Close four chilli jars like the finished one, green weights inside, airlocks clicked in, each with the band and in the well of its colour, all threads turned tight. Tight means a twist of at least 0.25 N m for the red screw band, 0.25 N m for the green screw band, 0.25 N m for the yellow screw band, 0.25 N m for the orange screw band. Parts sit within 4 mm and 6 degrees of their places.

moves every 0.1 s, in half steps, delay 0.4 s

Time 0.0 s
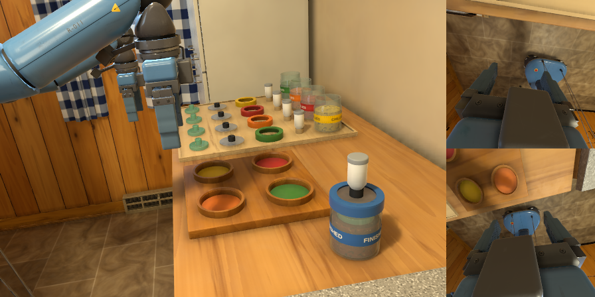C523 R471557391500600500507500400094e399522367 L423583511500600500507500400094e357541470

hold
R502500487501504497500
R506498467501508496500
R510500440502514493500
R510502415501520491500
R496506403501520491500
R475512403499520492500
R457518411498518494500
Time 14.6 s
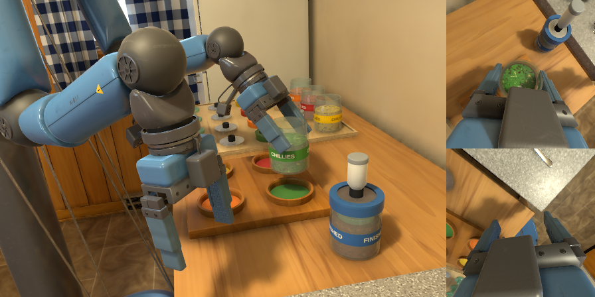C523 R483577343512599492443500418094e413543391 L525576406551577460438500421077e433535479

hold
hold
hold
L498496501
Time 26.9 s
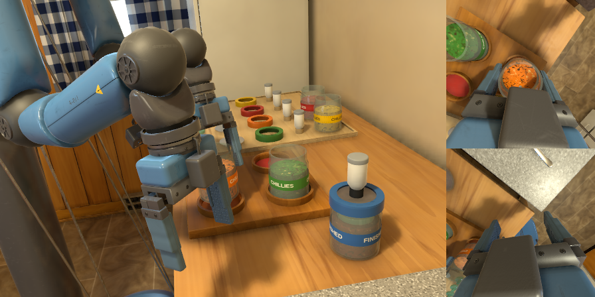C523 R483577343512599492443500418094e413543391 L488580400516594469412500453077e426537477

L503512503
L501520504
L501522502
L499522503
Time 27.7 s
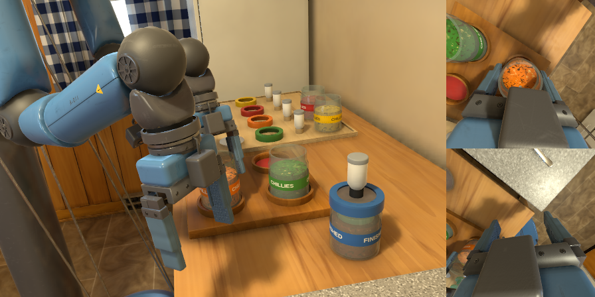C523 R483577343512599492443500418094e413543391 L488586401516594469412500453077e425537478

L500498500
hold
hold
hold
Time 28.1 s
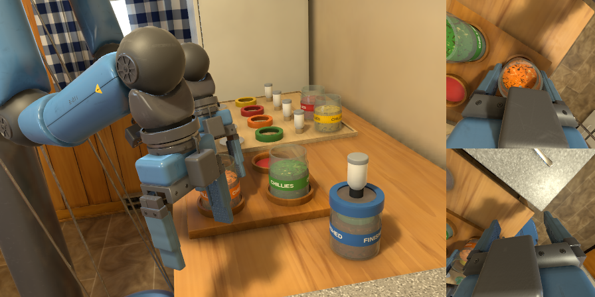C523 R483577344512599492443500418094e413543391 L488587401516594469412500453077e425537478

hold
hold
hold
hold
L498498501500500500517
L500500500
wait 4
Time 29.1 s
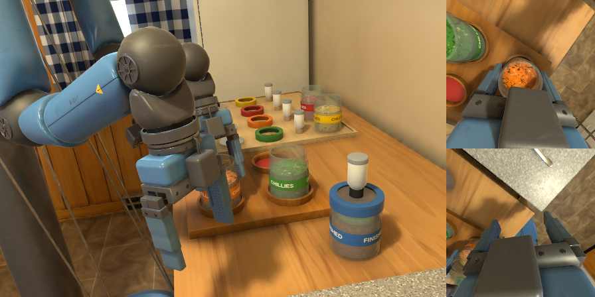C523 R483577343512599492443500418094e413543391 L488587401516594469412500453077e425537478

hold
L498484501
L498464501
L502442506502498499500
L509424514502494499500
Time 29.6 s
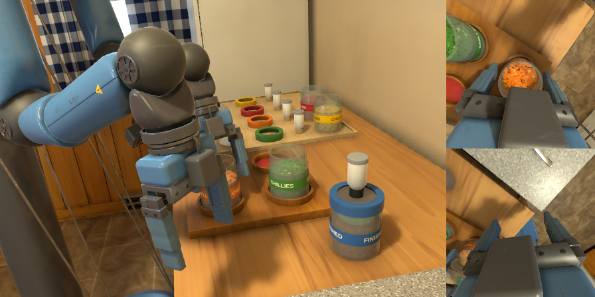C523 R483577343512599492443500418094e413543391 L488587401516594469412500453094e425537478

L520426536500490500500
L534442560500484500500
L545464580500478500500
L550486591500474500500
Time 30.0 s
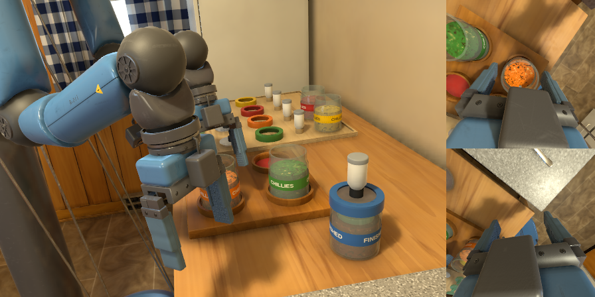C523 R483577343512599492443500418094e413543391 L488577402517594470412500452094e426537477

L551500593500474500500
L551504593500474500500
L551504593500474500500
L550506591502474499500
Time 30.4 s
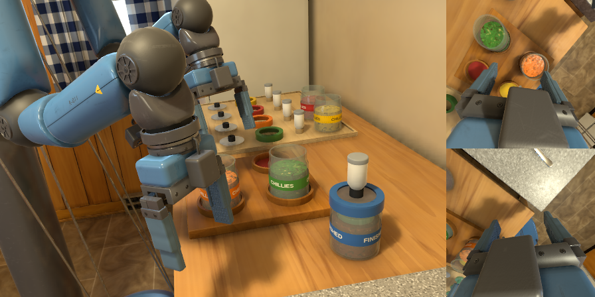C523 R483577343512599492443500418094e413543391 L497566416521594472420500440094e427538483

L550506591502474499500
L551504593500474500500
L551504593500474500500
L551504593502474499500
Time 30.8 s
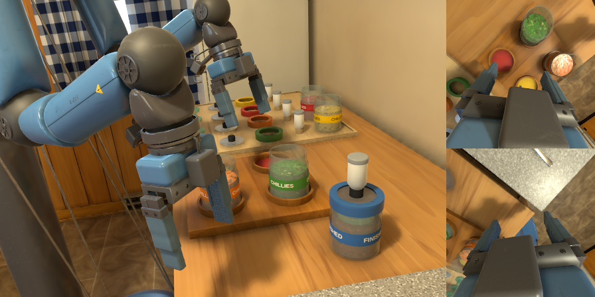C523 R483577344512599492443500418094e413543391 L508567437526594477434500425094e428539489

L551504593502474499500
L551504593500474500500
L551504593500474500500
L550504591502474499500
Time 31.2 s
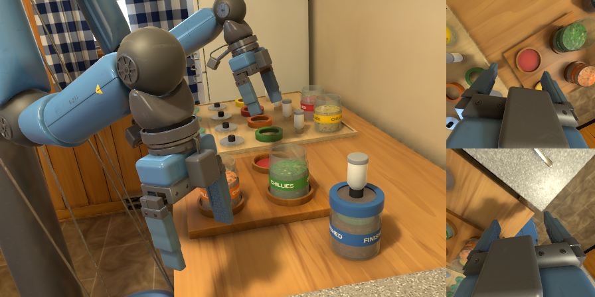C523 R483577343512599492443500418094e413543391 L519568458530594483450500413094e431538493

L549504594502474499500
L551504593500474500500
L549504594500474500500
L549504594501474497500
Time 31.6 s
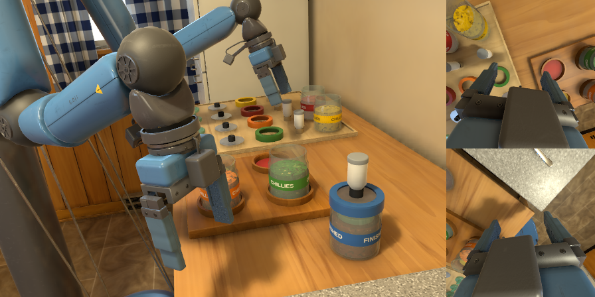C523 R483577343512599492443500418094e413543391 L531569478532594489468500405094e437537498

L549504594502474499500
L551502593500474500500
L550504589500474500500
L545508587502474499500
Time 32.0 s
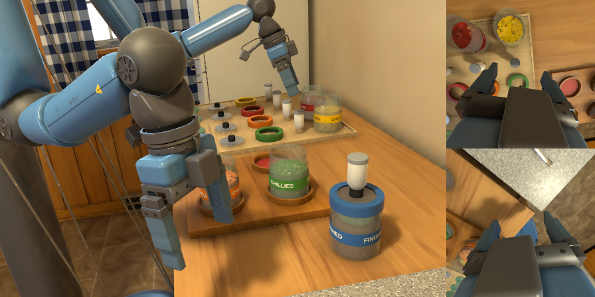C523 R483577343512599492443500418094e413543391 L542571499534594495488499401094e446533503

L536512573502480499500
L524514549500486500500
L512512525499492498500
L505504509
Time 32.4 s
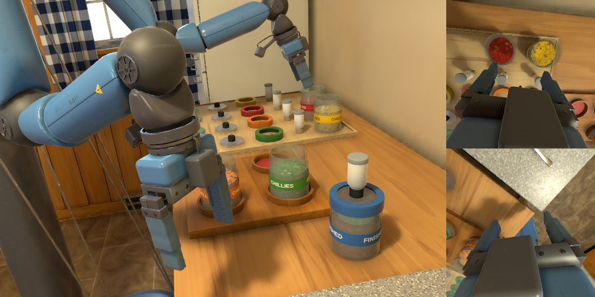C523 R483577344512599492443500418094e413543391 L553572520534594502508499400094e456526509

L500500500502500499500
hold
hold
L506512498
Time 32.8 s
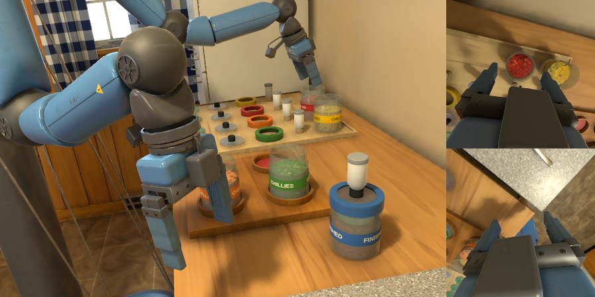C523 R483577344512599492443500418094e413543391 L558575530534594505518499402094e460523512

L516530497
L518544498
L515550500500502500500
L508548499
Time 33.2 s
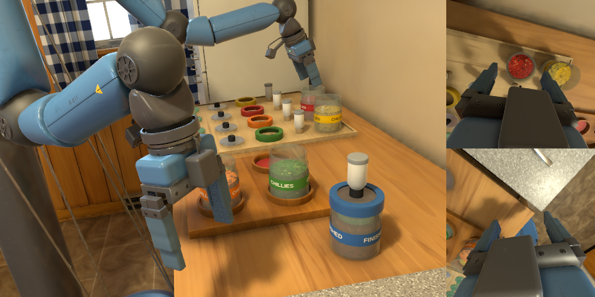C523 R483577343512599492443500418094e413543391 L559575529534594506517500402094e460523512

L503538501
L498524501
L498508501
hold
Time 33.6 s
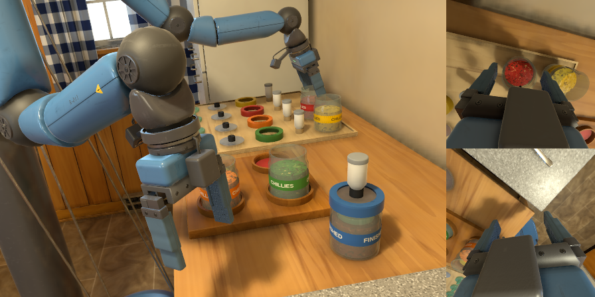C523 R483577344512599492443500418094e413543391 L562585529534594506517500401094e464519513

L500500500500500500474
hold
hold
hold
